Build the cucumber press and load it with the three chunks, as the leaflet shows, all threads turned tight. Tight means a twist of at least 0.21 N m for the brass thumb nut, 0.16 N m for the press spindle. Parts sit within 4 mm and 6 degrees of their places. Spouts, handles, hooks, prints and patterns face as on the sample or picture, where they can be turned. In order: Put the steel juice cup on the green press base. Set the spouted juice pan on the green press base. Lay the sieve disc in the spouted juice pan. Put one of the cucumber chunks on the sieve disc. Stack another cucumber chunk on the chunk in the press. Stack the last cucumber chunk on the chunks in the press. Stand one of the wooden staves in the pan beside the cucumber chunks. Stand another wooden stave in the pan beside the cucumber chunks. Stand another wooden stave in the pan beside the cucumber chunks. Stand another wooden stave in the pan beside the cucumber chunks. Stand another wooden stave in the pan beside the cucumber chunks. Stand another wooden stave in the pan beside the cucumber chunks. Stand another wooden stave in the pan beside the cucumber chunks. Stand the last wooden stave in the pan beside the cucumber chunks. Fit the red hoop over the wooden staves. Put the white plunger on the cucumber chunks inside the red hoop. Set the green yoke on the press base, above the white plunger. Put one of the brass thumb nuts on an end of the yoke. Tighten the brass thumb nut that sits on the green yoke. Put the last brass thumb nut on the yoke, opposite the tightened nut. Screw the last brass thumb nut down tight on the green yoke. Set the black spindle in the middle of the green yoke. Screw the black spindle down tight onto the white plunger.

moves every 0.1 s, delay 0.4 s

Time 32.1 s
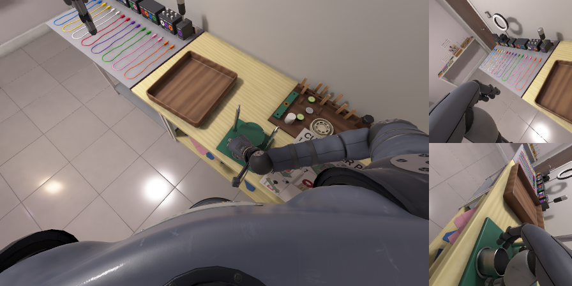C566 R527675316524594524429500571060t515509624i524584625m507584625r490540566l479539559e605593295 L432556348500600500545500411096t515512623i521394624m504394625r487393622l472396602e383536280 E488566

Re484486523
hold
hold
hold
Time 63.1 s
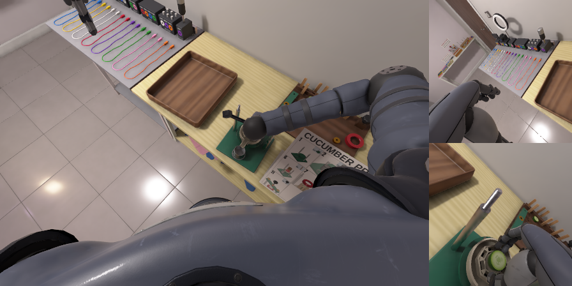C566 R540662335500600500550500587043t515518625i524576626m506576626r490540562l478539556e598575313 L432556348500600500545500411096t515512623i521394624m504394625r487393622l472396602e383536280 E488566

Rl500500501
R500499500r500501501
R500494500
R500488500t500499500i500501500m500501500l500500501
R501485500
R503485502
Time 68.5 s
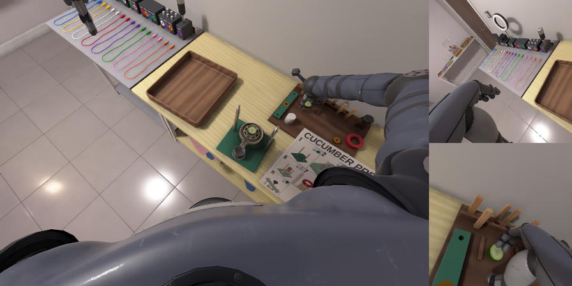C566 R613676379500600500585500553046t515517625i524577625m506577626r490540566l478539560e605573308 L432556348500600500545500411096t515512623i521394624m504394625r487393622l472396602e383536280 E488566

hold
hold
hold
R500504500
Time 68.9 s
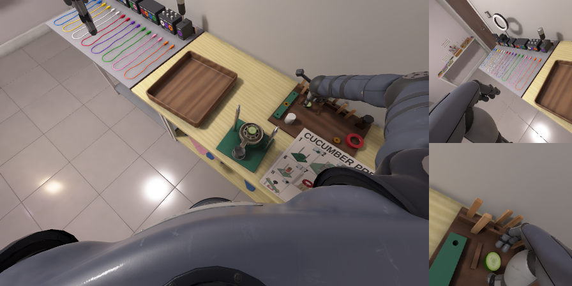C566 R618677381500600500580500560046t515517625i524577625m506577626r490540566l478539560e606574307 L432556348500600500545500411096t515512623i521394624m504394625r487393622l472396602e383536280 E488566

R500509500
R500511500
R500510500
hold
hold
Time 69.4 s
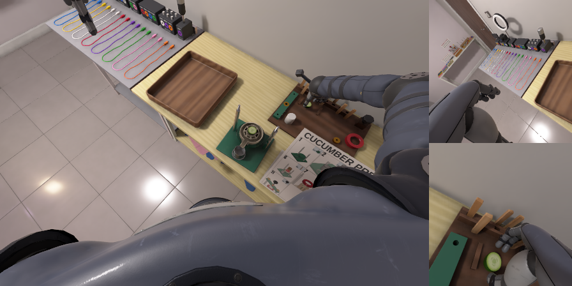C566 R617678382500600500580500560046t515517625i524577625m506577626r490540566l478539560e604575308 L432556348500600500545500411096t515512623i521394624m504394625r487393622l472396602e383536280 E488566

R501500499
Rt500505500i500496501m500495500
hold
Rt500505500i500495500m500494500
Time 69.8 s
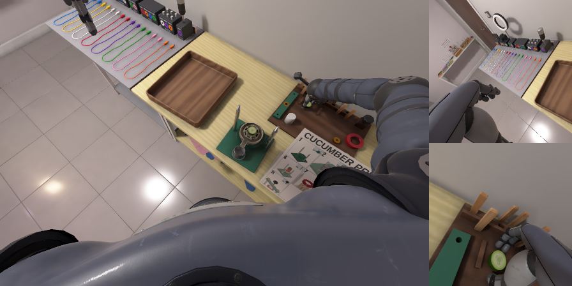C566 R617681381500600500580500560046t515517625i524577625m506577626r490540566l478539560e603578308 L432556348500600500545500411096t515512623i521394624m504394625r487393622l472396602e383536280 E488566

Rt500505500i500493500m500494500
Rt500505500i500494500m500494500
Rt500505500i500494500m500494500
Rt500502499i500498499m500499499
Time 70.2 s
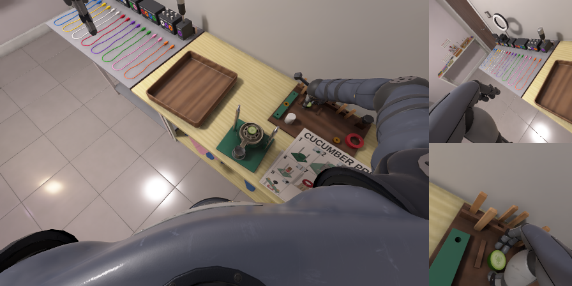C566 R618681381500600500580500560038t515520625i524574626m506573626r490540566l478539560e603578308 L432556348500600500545500411096t515512623i521394624m504394625r487393622l472396602e383536280 E488566

Rt500506498i499497499m500497498r500500499l500501499
Rt501510498i499496499m500497498r500500497l501500497
Rl501500497
Rr500500497l501501497
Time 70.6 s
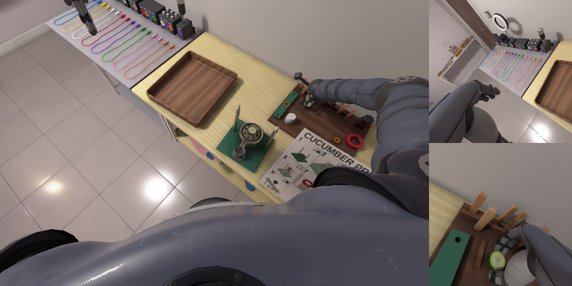C566 R618681381500600500580500560030t515523625i524568626m506568626r490540566l478539560e603578308 L432556348500600500545500411096t515512623i521394624m504394625r487393622l472396602e383536280 E488566

Rt501507499m500496499r500500497l501500497
Rl500500498
Rr500500497l500500498
hold
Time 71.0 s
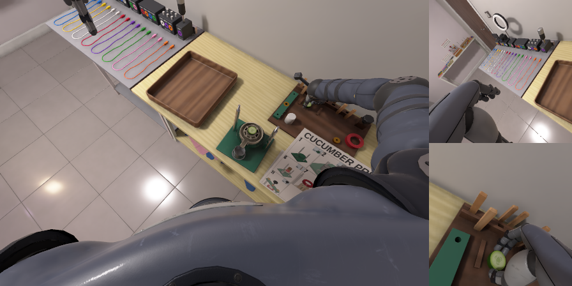C566 R618681381500600500580500560029t515524624i524568626m506568625r491540563l479539557e603578308 L432556348500600500545500411096t515512623i521394624m504394625r487393622l472396602e383536280 E488566

R498497499
R495492498500499500500t500508498r499501499l500501499
R486486495
R473483489500498500500e513482497
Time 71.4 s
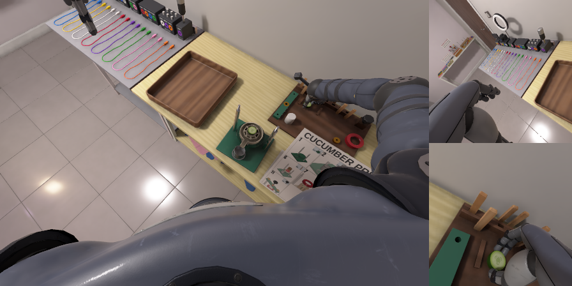C566 R618681381500600500580500560029t515524625i524568626m506568625r491540559l479539554e603578308 L432556348500600500545500411096t515512623i521394624m504394625r487393622l472396602e383536280 E488566

R461482484500497500500r500501499l500501499e513482496
R454484481500496500500e509486498
R450485479500496500500e505490499
R450486479500496500500e501493502
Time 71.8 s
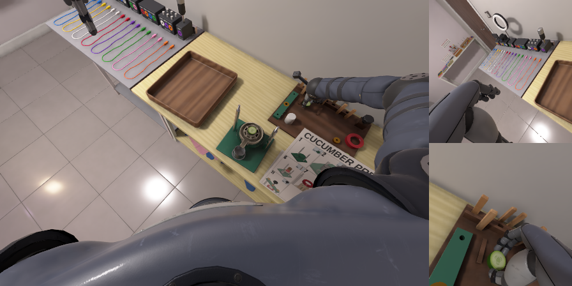C566 R611676379500600500579500562028t515524624i524568626m506568625r490541559l479540553e607573307 L432556348500600500545500411096t515512623i521394624m504394625r487393622l472396602e383536280 E488566

R449486479499496501500
R450486478499496501500
R451486476499496500500
R452486473500496500500e492500507
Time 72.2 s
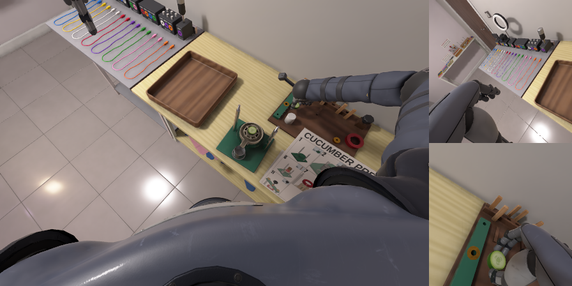C566 R594670372501600501576499565028t515524624i524568626m506568625r490542558l478541552e609569306 L432556348500600500545500411096t515512623i521394624m504394625r487393622l472396602e383536280 E488566

R454486470500496500500e491500508
R456486468500496500500e491502507
R458486465499496500500e490504507
R460487463499496501500e487505508
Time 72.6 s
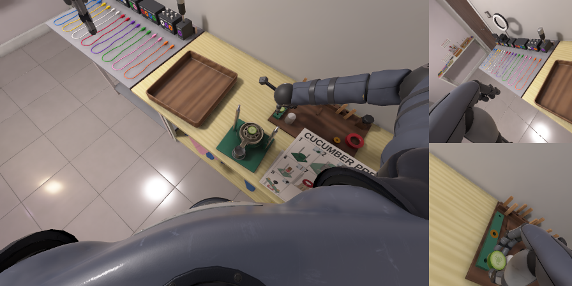C566 R570663360500600501571499570028t515524624i524568626m506568625r490542558l478541552e607568308 L432556348500600500545500411096t515512623i521394624m504394625r487393622l472396602e383536280 E488566

R462489464499496501500e485507509
R466492468500497500500e482510509
R474498475500498500500e483511507
R484505485499498500500
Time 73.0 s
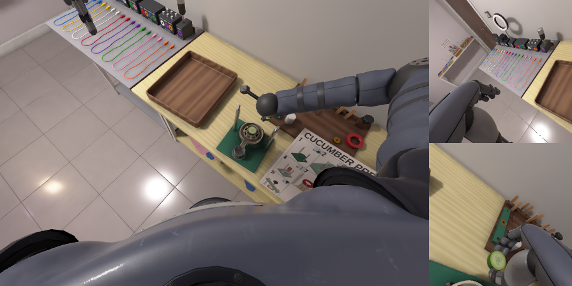C566 R554658348500600500567499574028t515524624i524568626m506568625r490542558l478541552e604568311 L432556348500600500545500411096t515512623i521394624m504394625r487393622l472396602e383536280 E488566

R493507493499499500500
hold
R500501499
hold
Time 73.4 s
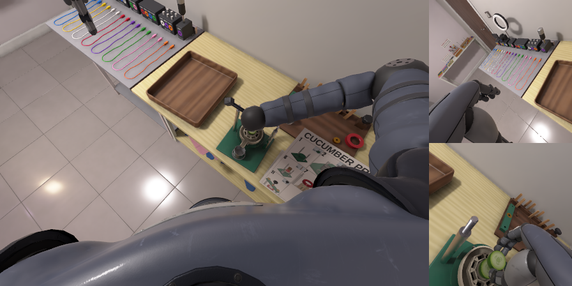C566 R541656336500600501564500577028t515524624i524568626m506568625r490542558l478541552e598572314 L432556348500600500545500411096t515512623i521394624m504394625r487393622l472396602e383536280 E488566

hold
hold
R500501500
R501502500
R501503500
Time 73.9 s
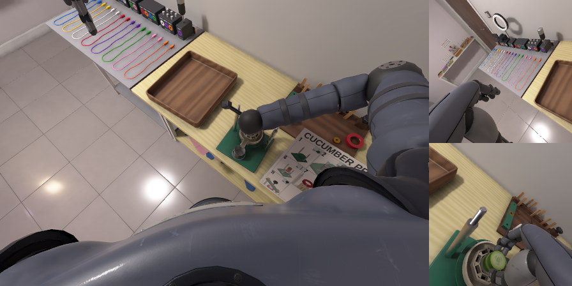C566 R540657335500600500564500577028t515524624i524568626m506568625r490542558l478541552e596574315 L432556348500600500545500411096t515512623i521394624m504394625r487393622l472396602e383536280 E488566

R501503500
R500503500
R499503500t500505499i500497499m500497499
R500502500t500502500i500499500m500499500
Rt500499500i500501500m500501500
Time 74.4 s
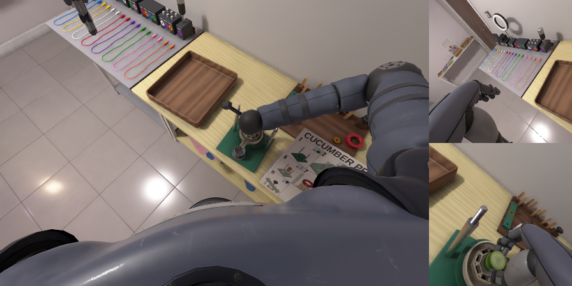C566 R540658335500600500564500577028t515524624i524568626m506568625r490542558l478541552e596574314 L432556348500600500545500411096t515512623i521394624m504394625r487393622l472396602e383536280 E488566

Rt500498500i500503500m500502500
R500500500t500497500i500504500m500504500
Rt500496500i500504500m500505500
Rt500496500i500506500m500506500r500500503l500499502
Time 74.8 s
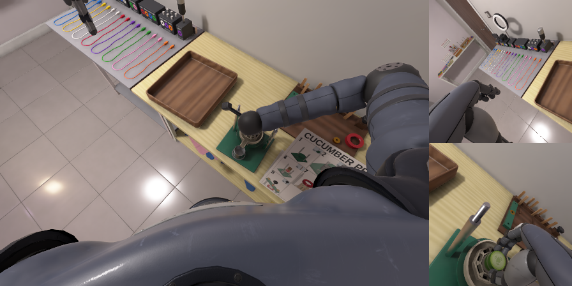C566 R540659335500600500564500577030t515523624i524568626m506568625r490542558l478541552e596575314 L432556348500600500545500411096t515512623i521394624m504394625r487393622l472396602e383536280 E488566

Ri500504500r500500504l501497503
Rr500499503l501497504
Rr500500502l501498503
Rr500500502l500500502
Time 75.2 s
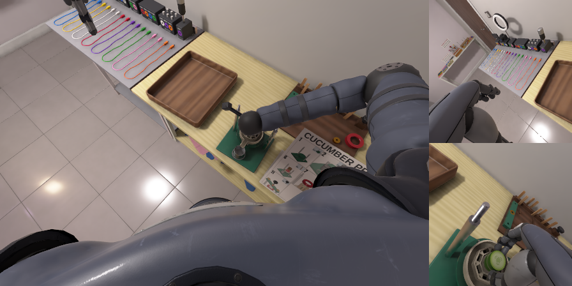C566 R540659335500600500564500577037t515520624i524572626m506572625r490542558l478541552e596575314 L432556348500600500545500411096t515512623i521394624m504394625r487393622l472396602e383536280 E488566

Rr500500502l500500502
Rr500500502
Rr500500502
Rl500501501
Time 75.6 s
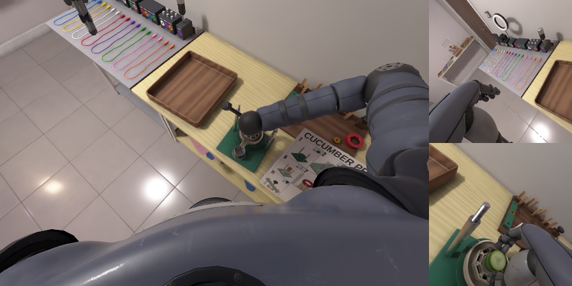C566 R540659335500600500564500577043t515518624i524576626m506576625r490541562l479538557e596575314 L432556348500600500545500411096t515512623i521394624m504394625r487393622l472396602e383536280 E488566

R500499500r500499501
R500493500r500499501l500501501
R500487500t500499500i500502500m500501500
R501485500
R503486502500501500500m500501500
R511491507500504500500
R521497514500507500500e512490496
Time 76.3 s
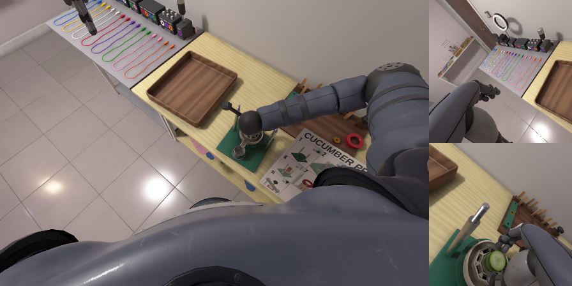C566 R540657335500600500564500577043t515517624i524576626m506576625r490540566l478539559e596574314 L432556348500600500545500411096t515512623i521394624m504394625r487393622l472396602e383536280 E488566

R531502522500510500500e515490493
R539505527500512500500e516491491
R544508529500514500500e516492490
R546509528500515500500
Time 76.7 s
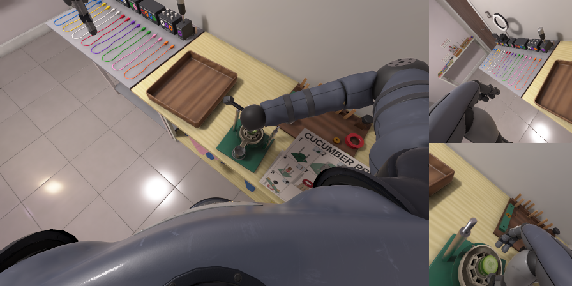C566 R542653336500600500566500575045t515517624i524577626m506577625r490540566l478539559e599572314 L432556348500600500545500411096t515512623i521394624m504394625r487393622l472396602e383536280 E488566

R548509520500516500500
R550510510500516500500
R551510498501516500500
R551510486500516500500e519495482
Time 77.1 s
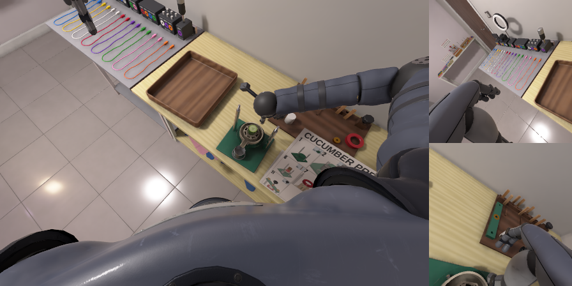C566 R558655346500600500578500563046t515517624i524578626m506577625r490540566l478539559e605567310 L432556348500600500545500411096t515512623i521394624m504394625r487393622l472396602e383536280 E488566

R549509478500516500500e519493481
R547509473500515499500
R545509471500514499500
R545509471500514500500
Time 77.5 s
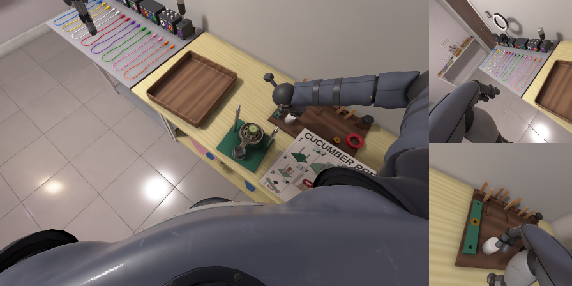C566 R582660351500600500591500540046t515517624i524578626m506577625r490540566l478539559e615566302 L432556348500600500545500411096t515512623i521394624m504394625r487393622l472396602e383536280 E488566

R545509471500514500500
R545509471500514500500
R545509471500514500500
R545508471500515500500
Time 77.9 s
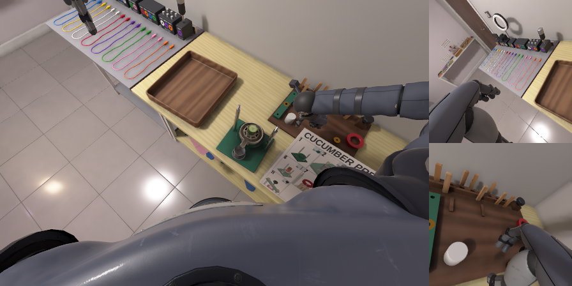C566 R601663339500600500598500520046t515517624i524578626m506577625r490540566l478539559e623563292 L432556348500600500545500411096t515512623i521394624m504394625r487393622l472396602e383536280 E488566

R545509471500515500500
R545510472500514500500
R541511474500512500500
R534512478500511499500
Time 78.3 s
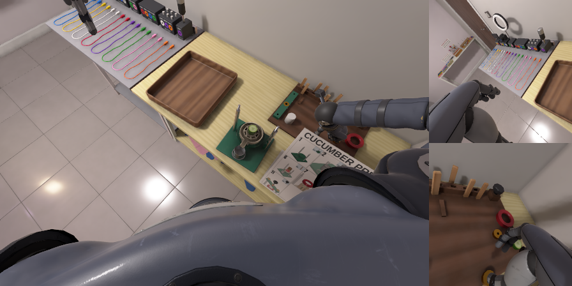C566 R621667327500600500600500499046t515517624i524578626m506577625r490540566l478539559e628560283 L432556348500600500545500411096t515512623i521394624m504394625r487393622l472396602e383536280 E488566

R522513485499508499500
R511512493
R504507498500501500500
hold
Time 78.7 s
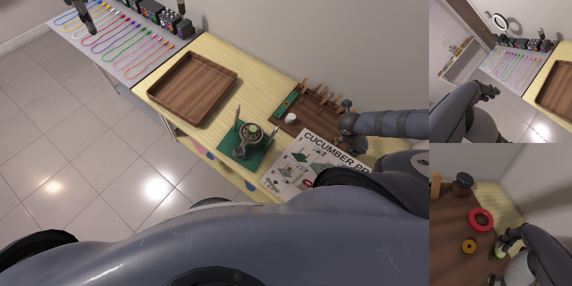C566 R639672316500600501598501479046t515517624i524578626m506577625r490540566l478539559e631558278 L432556348500600500545500411096t515512623i521394624m504394625r487393622l472396602e383536280 E488566

hold
hold
hold
hold
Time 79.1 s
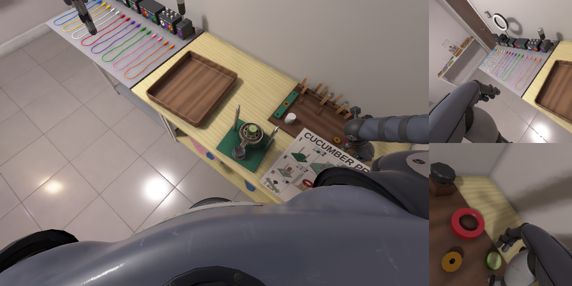C566 R644676312500600500596500474046t515517624i524578626m506577625r490540566l478539559e630560279 L432556348500600500545500411096t515512623i521394624m504394625r487393622l472396602e383536280 E488566

R499500500
hold
hold
hold
R502505498
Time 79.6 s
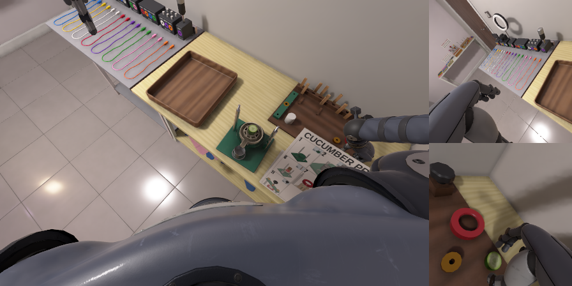C566 R643676313500600500596500474046t515517624i524578626m506577625r490540566l478539559e630560279 L432556348500600500545500411096t515512623i521394624m504394625r487393622l472396602e383536280 E488566

R504510497e497504505
R503512498e495506509
R501511500
R500507500
hold
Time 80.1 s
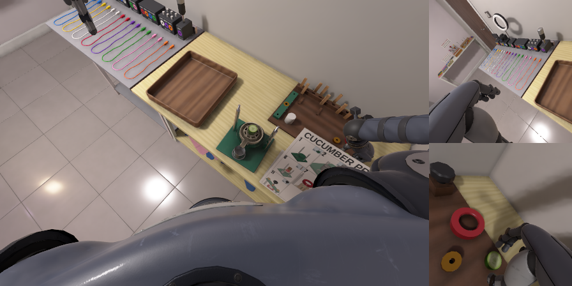C566 R644677312500600500596500474046t515517624i524578626m506577625r490540566l478539559e630561279 L432556348500600500545500411096t515512623i521394624m504394625r487393622l472396602e383536280 E488566

hold
Rt500505500i500495500m500496500
Rm500495500
Rt500505500i500494500m500495500
